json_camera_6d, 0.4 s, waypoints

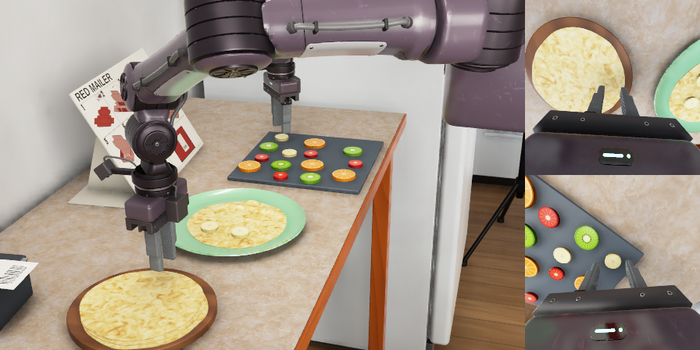R 46 -122 1742, 3 91 41, -36 -37 86, 47. L -159 132 1154, 3 91 41, 41 -38 83, 29. Base. Camera 644, -3 -91 -41
{"right": {"position": [0.046, -0.122, 1.742], "rotation": [-0.934, 0.170, -0.314, -0.356, -0.370, 0.858], "gripper": 0.047}, "left": {"position": [-0.159, 0.132, 1.154], "rotation": [-0.911, -0.141, 0.387, 0.410, -0.382, 0.828], "gripper": 0.029}, "base": [0.000, 0.000, 0.000]}

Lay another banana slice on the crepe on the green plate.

{"right": {"position": [0.046, -0.099, 1.751], "rotation": [-0.934, 0.170, -0.314, -0.356, -0.370, 0.858], "gripper": 0.031}, "left": {"position": [-0.159, 0.132, 1.154], "rotation": [-0.911, -0.141, 0.387, 0.410, -0.383, 0.828], "gripper": 0.029}, "base": [0.000, 0.000, 0.000]}
